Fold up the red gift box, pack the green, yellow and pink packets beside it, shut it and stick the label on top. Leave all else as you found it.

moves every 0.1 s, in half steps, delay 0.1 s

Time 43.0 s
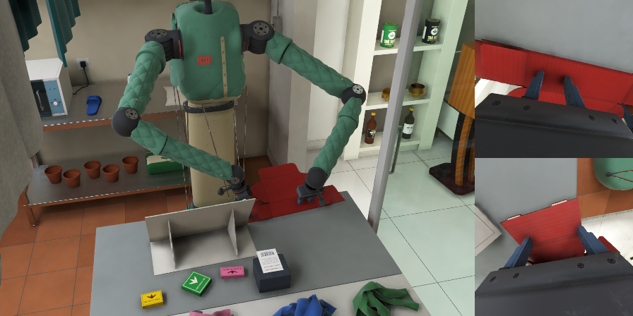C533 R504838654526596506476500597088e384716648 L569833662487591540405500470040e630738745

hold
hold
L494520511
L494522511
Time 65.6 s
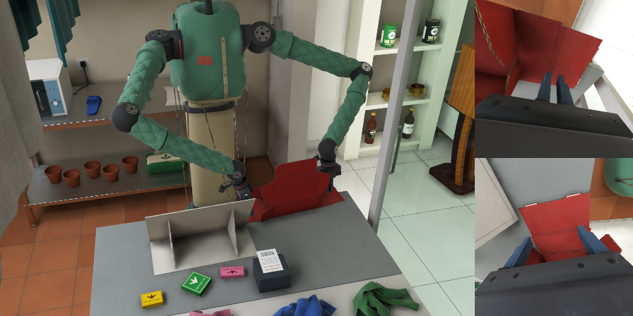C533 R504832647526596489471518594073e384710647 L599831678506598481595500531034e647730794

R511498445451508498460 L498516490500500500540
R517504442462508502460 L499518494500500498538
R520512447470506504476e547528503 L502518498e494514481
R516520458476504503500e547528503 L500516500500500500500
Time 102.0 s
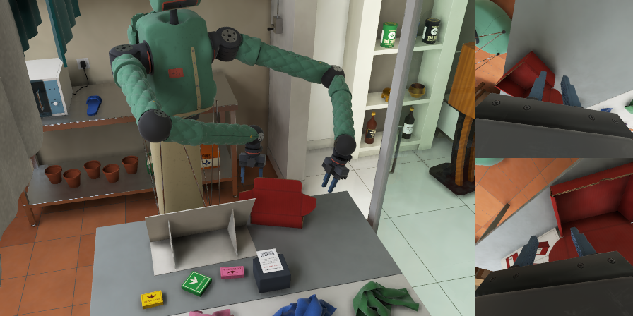C533 R508801657495595469599500484064e420695603 L589801645472596491551506414030e606726775

R503498514500504500500 L500496500500504500500 B506485510
R502498512500504500500 L500496500500504500500 B506486510
R503498514500504500500 L500496502500504500500 B507485510
R502496512500504500500 L500496502500504500500 B506486510
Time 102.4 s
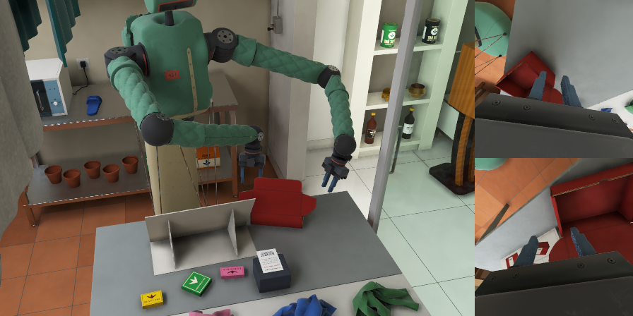C533 R508801657495595469599500484064e423697599 L589801645472596491551506414030e602726775

R502498510500504500500 L500496500500504498500 B506486510
R502498510500504500500 L500496500500504498500 B506487509
R500496512500504500500 L500496500500504500500 B506487509
R500498512 L500496500500504500500 B505487508
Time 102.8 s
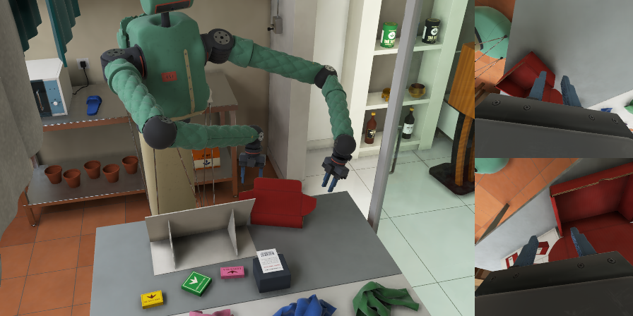C533 R508801657495595469599500484064e425698596 L589801645472596491551506414030e598726775

R502498512500502500500 L500496502500504500500 B505488508
R502496510500504500500e511504506 B505489508
R502496510e514500507 L500496502500502500500 B505489508
R502498508500502500500 L500498502500502500500 B505490507
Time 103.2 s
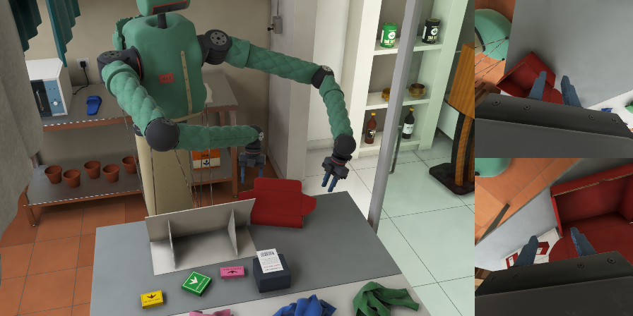C533 R508801657495595470599500484064e428698593 L589801645472596491551506414030e594726775

R499498506500502500500 L500496500500502500500 B504491506
R500498508500504498500 L500496500500504500500 B504491506
R500496508 B504491506
R500496508500502500500 B503492505
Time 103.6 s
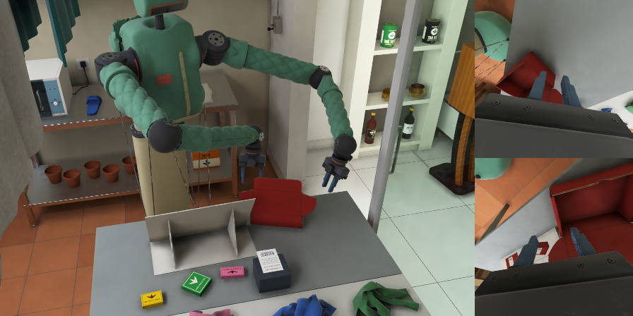C533 R508801657495595469599500484064e430698591 L589801645472596491550506414030e591726775

R499498506 L498496500500502498500 B503493505
R499498506500502500500 B503494505
R499496506 L500496502500502500500 B503494504
B502495503
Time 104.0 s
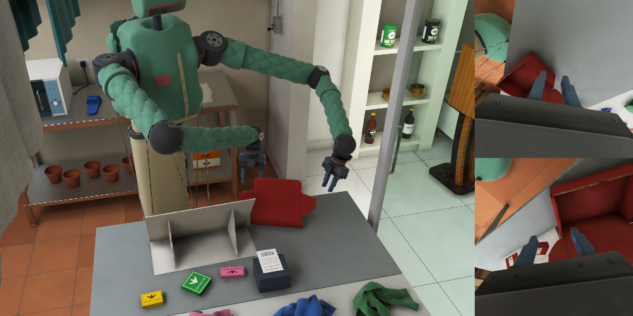C533 R508801657495595470599500484064e431699590 L589801645472596491550506414030e589726775

R498496502 B502496503
R498498502500502500500 B501496503
R499498504 L498496500 B501497502
B501498501
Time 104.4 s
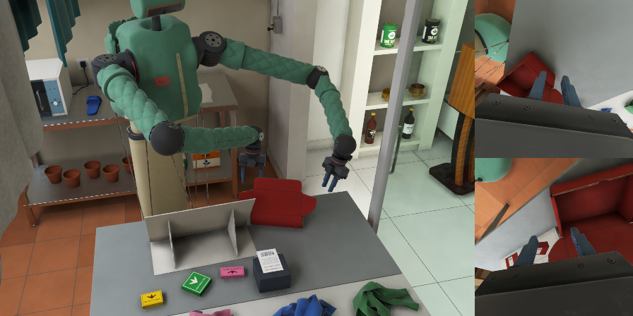C533 R508802657495595470599500484064e432699589 L589801645472596491551506414030e588726775

R498496502 L498496500500502500500
hold
hold
hold
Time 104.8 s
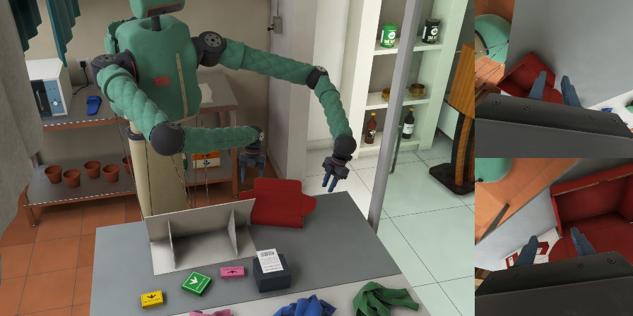C533 R508801657495595470599500484064e432699589 L589801645472596491550506414030e588726774

R502474508498478498500
R507452515496456499500
R507436517496440499500e508436500
R504430511496432499500e499426496
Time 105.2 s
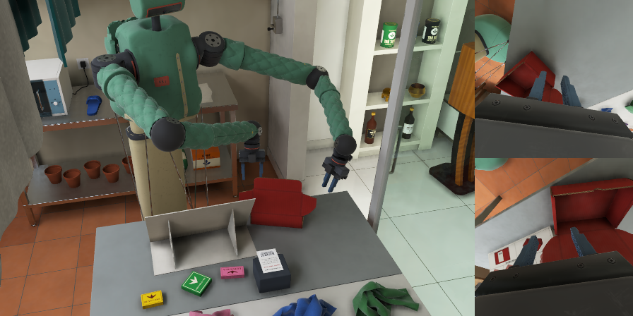C533 R510793659504594467599500511064e433691589 L589801645472596491550506414030e588726774

R495430495496432499500e479424486
R482432473496432499500e449426469
R467438446498432498500e418428457
R452440424500432500500e383428444
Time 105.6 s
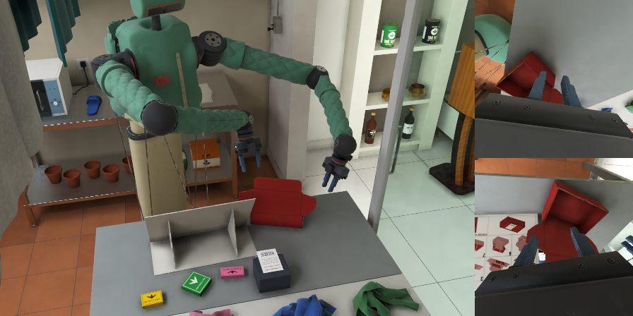C533 R507780654521593471581500558064e422673583 L589801645472596491550506414030e588726774

R443444409500436500500e365432446
R438452404500440500500e358440453
R437454398500442500500e352442463
R437454398500444500500e352446473
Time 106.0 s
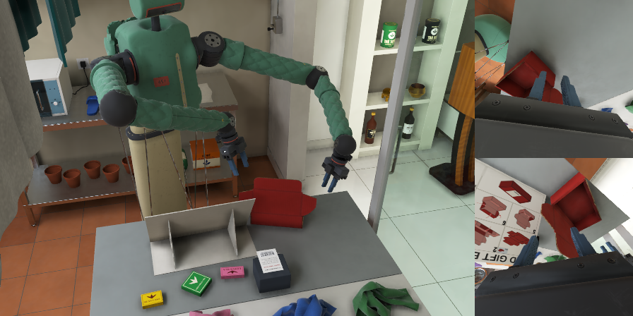C533 R495769634532593483547500588064e391658572 L589801645472596491550506414030e588726774

R435456401500444500500e356452484
R437454398500444500500e360452494
R441460402498446500500
R448466406498450500500
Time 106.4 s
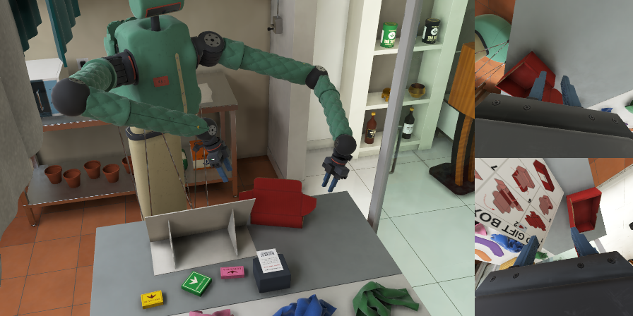C533 R482761612536593497509500600064e360648571 L589801645472596491550506414030e588726774

R453474409500452500500
R459482408500452500500e410566490
R460488404498450500500e407604484
R459498396498448502500e428596488
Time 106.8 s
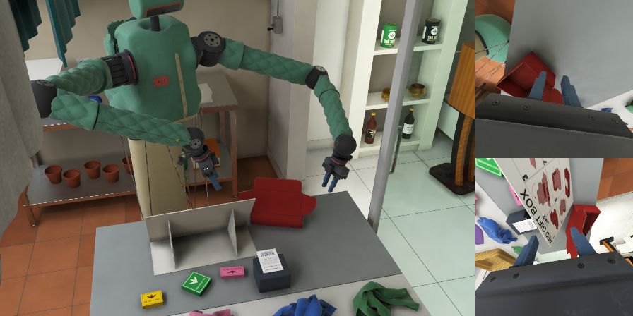C533 R473756593535593510474500597064e337657570 L589801645472596491550506414030e588726774

R461502389500446500500e464562495
R467506384500444500500
R470512382498442500500
R469524378498442500500
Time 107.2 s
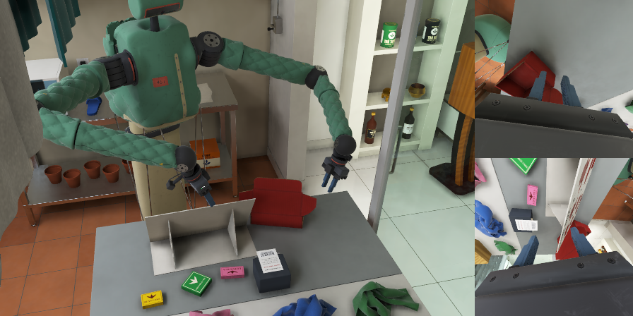C533 R466758568528593523438499579064e330669569 L589801645472596491550506414030e588726774

R469538378500442498500e536552489
R472564400500450498500e548554486
R476590423498460500500e555564487
R483610458498474500500e553566489
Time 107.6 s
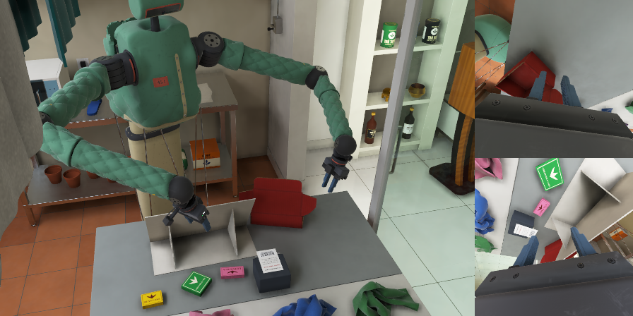C533 R461771546518593532414499551064e335679567 L589801644472596491550506414030e588725774

R487626488498486500500e549574492
R493624504e542568496
R495624513e540570498
R495622513e545570499
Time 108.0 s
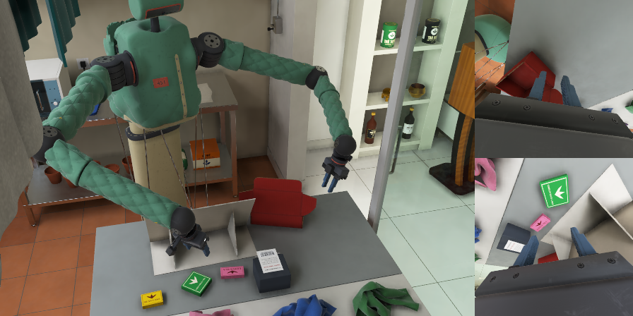C533 R459797545516593533411499546064e341692566 L589801645472596491550506414030e588726775

R493624514e547574501
R495616513e546574503
R496596509e538566507
R497558507e533546503
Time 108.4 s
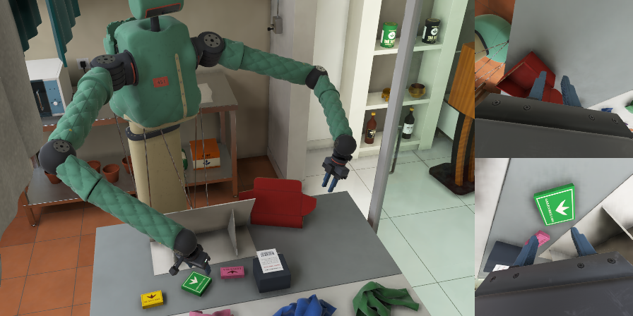C533 R458822547516593532411499546064e346705567 L589801645472596491550506414030e588726775

R497522505
hold
hold
hold
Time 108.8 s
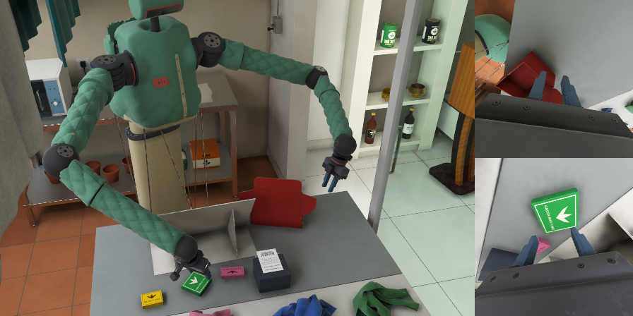C533 R458825547516593532411500546064e347706567 L589801645472596491550506414030e588726775

hold
hold
R500498500
hold
hold
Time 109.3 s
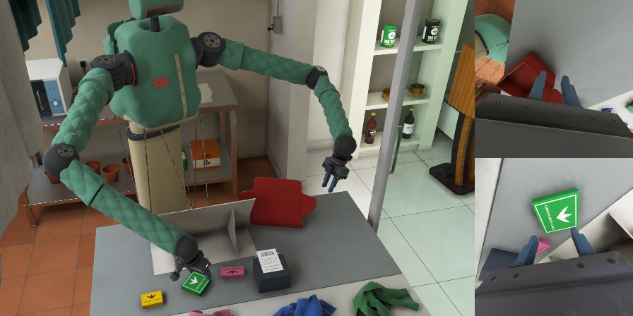C533 R459825547516593532411499546064e347706567 L589801645472596491550506414030e588726775

hold
R496500501500500500533
R494504501
R486516501
R476528501
R476538501
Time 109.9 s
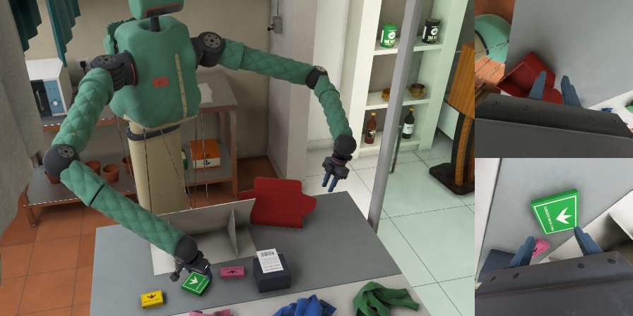C533 R457828547516593532411499546097e346709568 L589801645472596491550506414030e588726775

R484540499500498498500e520532506
R492536502
R496528501
R498516500
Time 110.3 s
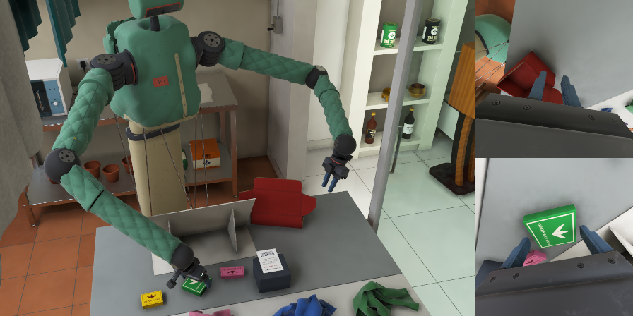C533 R454836547516593532411500545097e347713568 L589801645472596491550506414030e588726774

hold
hold
hold
hold
hold
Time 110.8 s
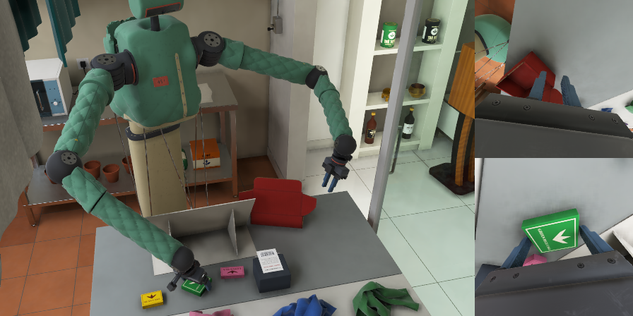C533 R454837547516593532411500545097e348713569 L589801645472596491550506414030e588726775

R498498500500500500497
hold
hold
R496496501500500500497
hold
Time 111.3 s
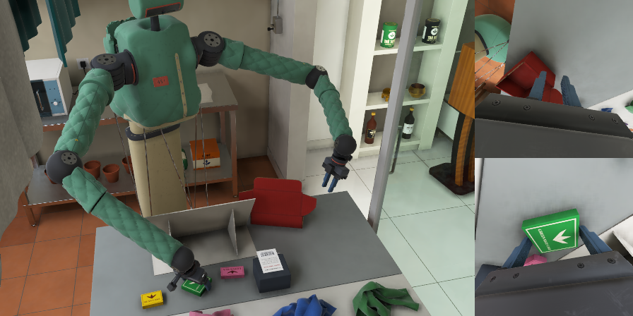C533 R455838547516593532411500545091e348713569 L589801645472596491550506414030e588726774

R498498500500500500497
R498498502
R498498502500500500497
hold
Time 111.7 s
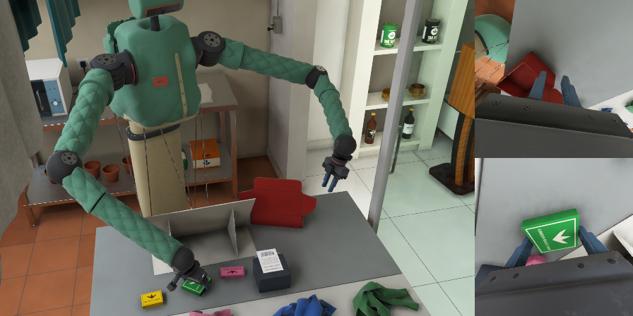C533 R455838547516593532411500545085e348713569 L589801645472596491550506414030e588726774

R498498500500500500497
hold
R498496500500500500497
R498480500
R498448500
R498416498e491460494
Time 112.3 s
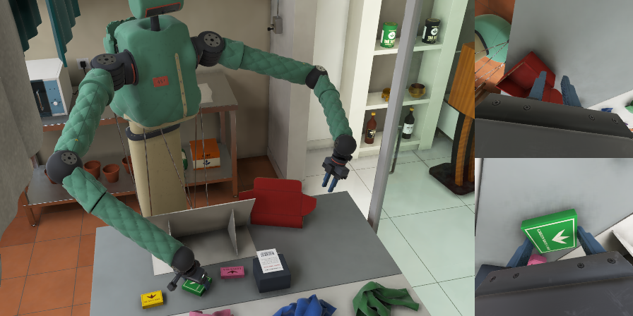C533 R455835547516593532411499545083e346711568 L589801645472596491550506414030e588726774

R495392497e486446493
R499374494e486444493
R498364492500500500500e485442495
R500362490e491444496
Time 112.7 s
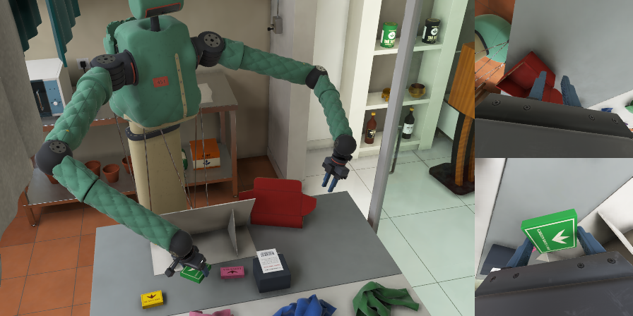C533 R455812546516593532411500545083e339697567 L589801645472596491550506414030e588726775

R501360485e493444497
R502362489500502500500e492448500
R504362497500504500500e492444502
R510366520500514500500e494446501
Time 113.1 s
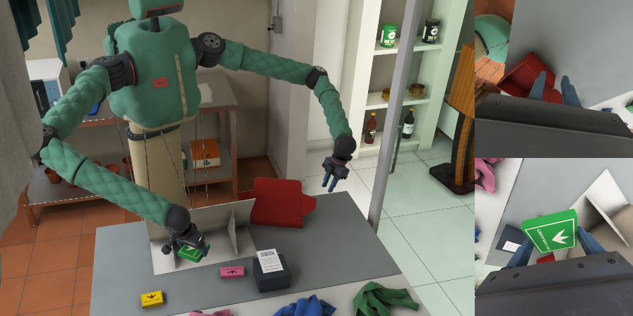C533 R456783544516594531411500547083e333683567 L589801645472596491550506414030e588726775

R519382555502530500500e491448504
R526408587502544500500e489452506
R530440610500552500500e495462505
R537460623500558500500e509462502
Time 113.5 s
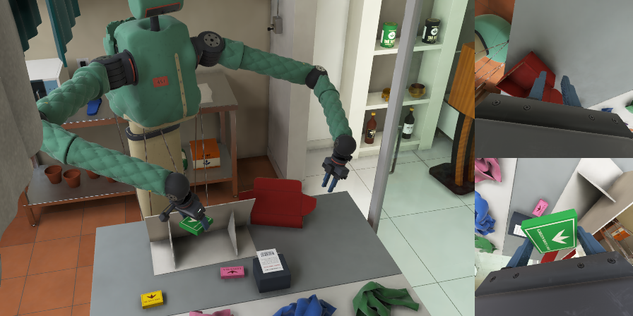C533 R460761557524593527425500566083e328671569 L589801645472596491550506414030e588726775

R538476627502560500500e524462499
R535486622502558500500e534466497
R535490613500554500500e552464496
R536496607502552500500e566466495
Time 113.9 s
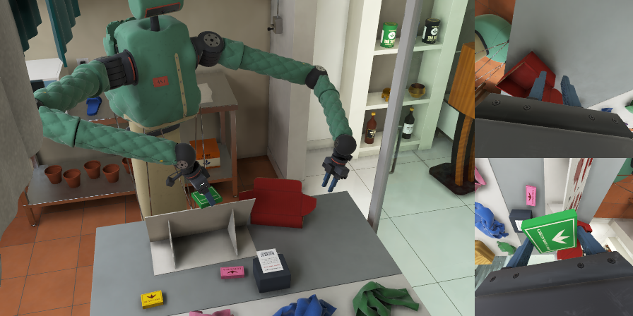C533 R469757583532594514459500591083e332662570 L589801645472596491550506414030e588726774

R540502606502552500500e576488491
R539510602502552500500e576544485
R543520602500552500500e584576479
R549528600500554500500
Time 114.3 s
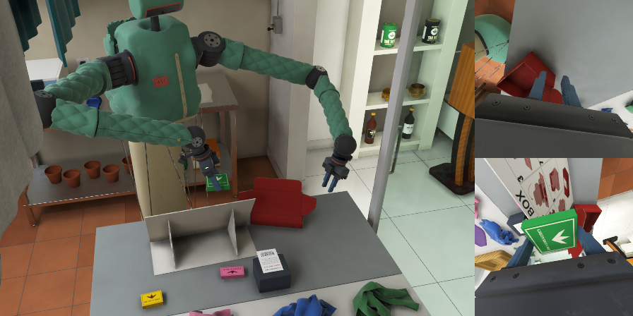C533 R478758605535594501496500600083e347666567 L589801645472596491550506414030e588726774

R555532603502556498500
R558536605502558498500
R558540607500558500500e657554511
R557540603500556500500e662554525
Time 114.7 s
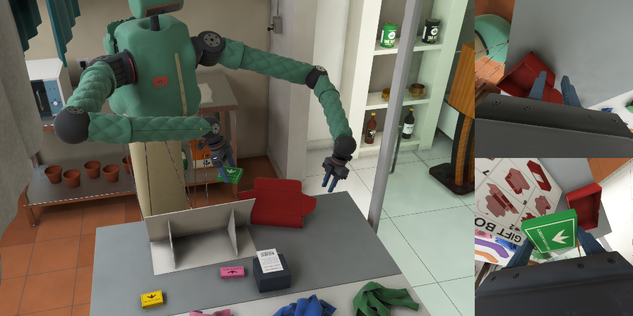C533 R490766627533593487537500593083e378676567 L589801645472596491550506414030e588726774

R557540601500556498500e660558535
R559542602500560498500e660568547 Le498504482
R563550589500560500500e650578556
R568556576502560500500e635586565
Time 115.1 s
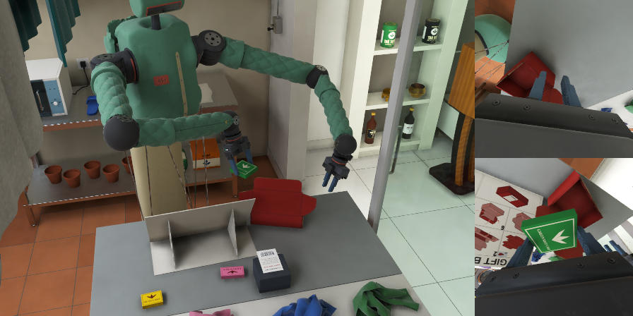C533 R504776648525593474572500570083e411690577 L589802645472596491550506414030e588726774

R579562549500562498500e620584570
R587576525500562498500e602588569
R586582493500556498500e575584560
R581578467500548498500e553574551
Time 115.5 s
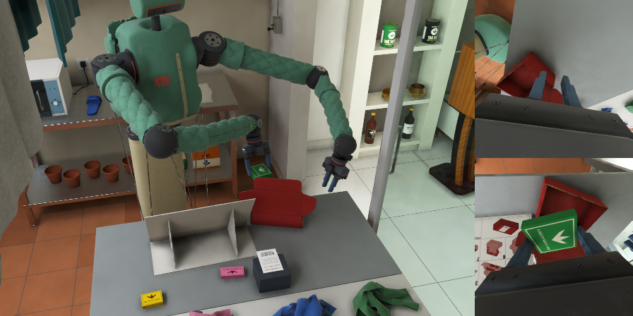C533 R522791657511593466595500531083e432706590 L589801645472596491550506414030e588726774

R576576454500544498500e545572550
R578576450502542498500e543570553
R574572450502540498500e544562554
R565562456500534498500e544552554
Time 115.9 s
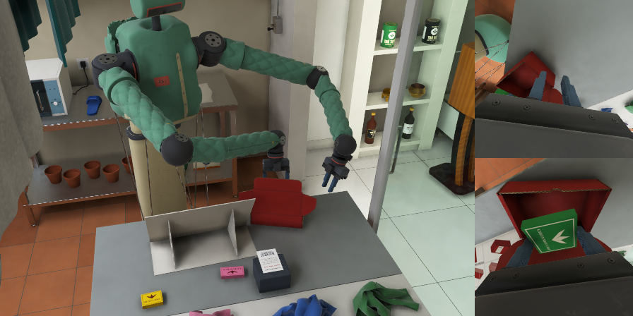C533 R539808648499593464600500499083e441720600 L589801645472596491550506414030e588726774

R541540471500522498500
R513514485
hold
hold
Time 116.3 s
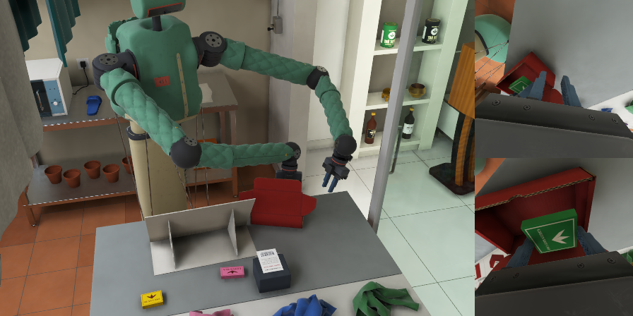C533 R547816643495593465599500485083e444723604 L589801645472596491550506414030e588726774

hold
hold
R500498500
R500496500
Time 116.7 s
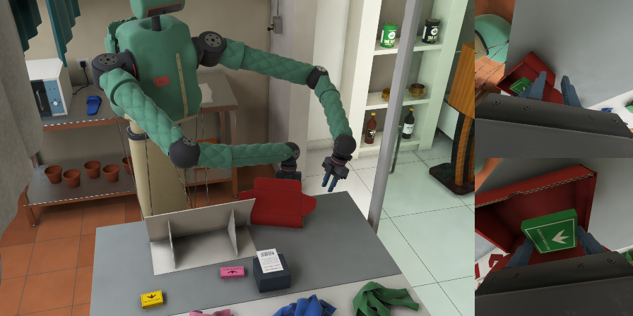C533 R547816643495593465599500486083e444723604 L589801645472596491550506414030e588726774

hold
hold
hold
R498528502
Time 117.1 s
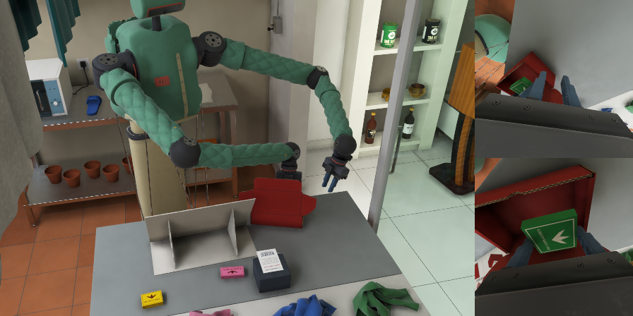C533 R547816642495593465599500486083e444723604 L589801645472596491550506414030e588726774

R499560506
R500578510e518550539
R500576508e518546539
R499562506e515540536
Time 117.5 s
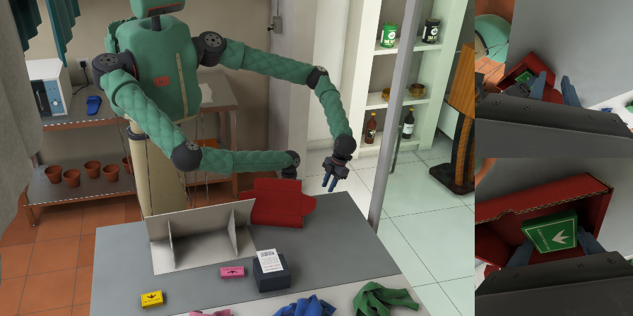C533 R547831644495593465599500486083e445732609 L589801645472596491550506414030e588726774

R496538503
R496518501500500500500
hold
hold
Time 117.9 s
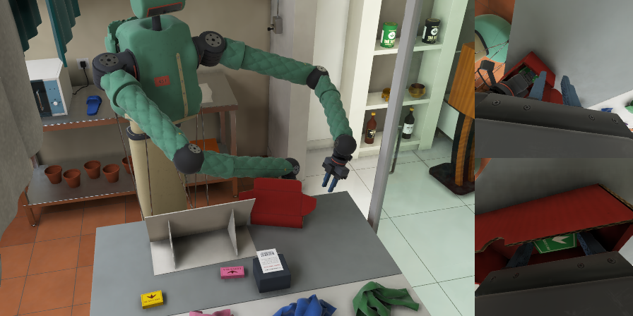C533 R547837644495593465599500486083e446735611 L589801645472596491550506414030e588726774

hold
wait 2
R496494503
hold
hold
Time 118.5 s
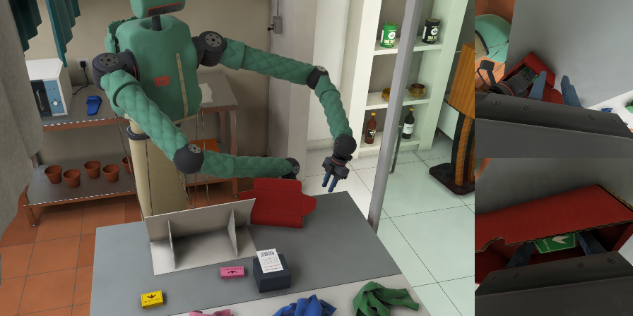C533 R547836644495593465599500486083e446735611 L589801645472596491550506414030e588726774

hold
R496494501500500500511
hold
R498492500
R498488500
R498458502
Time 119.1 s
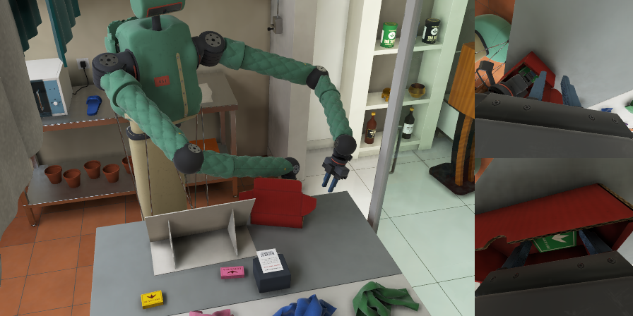C533 R547836644495593465599500486094e445734610 L589801645472596491550506414030e588726774

R496426503e506468489
R494402501e504452481
R488394502500498500500e500450478
R460394516500488500500e485446464
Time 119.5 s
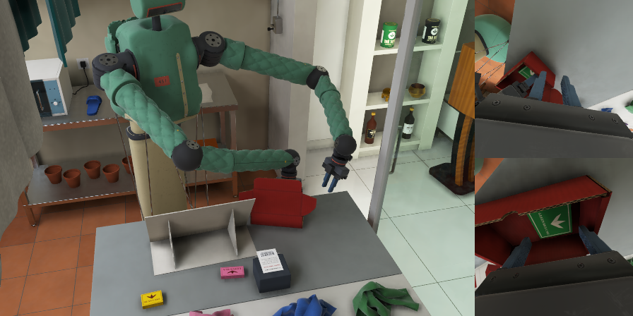C533 R547820644495593465599500486094e444724605 L589801645472596491550506414030e588726774

R426398529502480500500e465446450
R401404536502474502500
R392410540502470502500
R387414535502468502500e443452448
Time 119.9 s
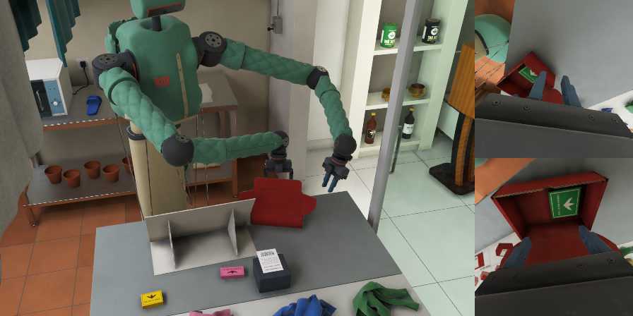C533 R532800650501594465600500502094e434712592 L589801645472596491550506414030e588726774

R386418523502468502500e436448448
R387422498502466502500e421442442
R384426472502462502500e400434437
R390436442502460502500e377438435
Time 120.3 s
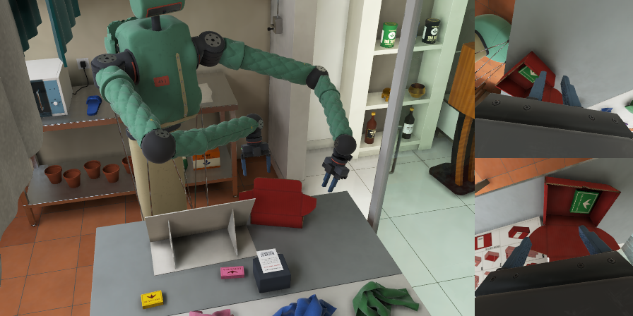C533 R508783653509594468597499526094e416699580 L589801645472596491550506414030e588726774

R396444419500460502500e361440440
R406454407500462502500e351448448
R411454402500464502500e342448456
R410456398500464502500e332450468 Le499508484
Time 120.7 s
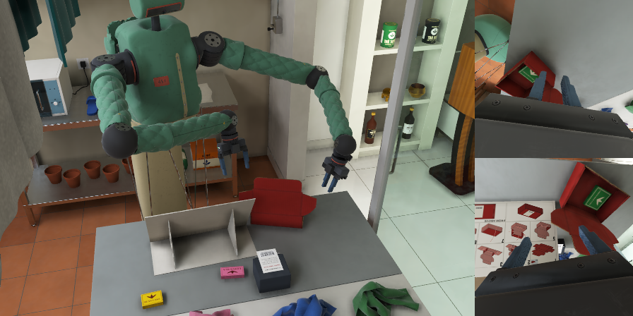C533 R488772636518594472585500553094e384686568 L589801645472596491550506414030e588726774

R410456400500464500500e327456480
R413456401500464500500e325458490
R410458400500462502500e334464507
R414460397500462500500e338472518
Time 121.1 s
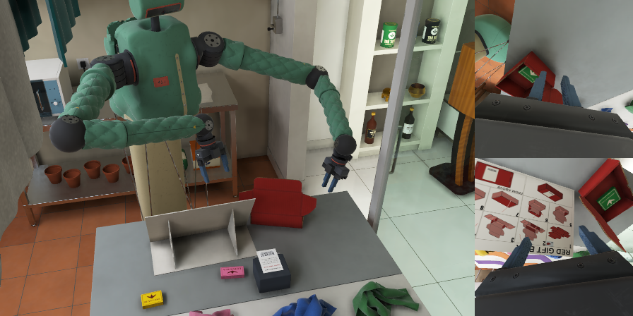C533 R469763615524595478568499573094e346676566 L589801645472596491550506414030e588726774

R416466395500462500500e342480526
R419472392500464500500e360488532
R425482389498464500500e380498534
R429492382498462500500e401508534
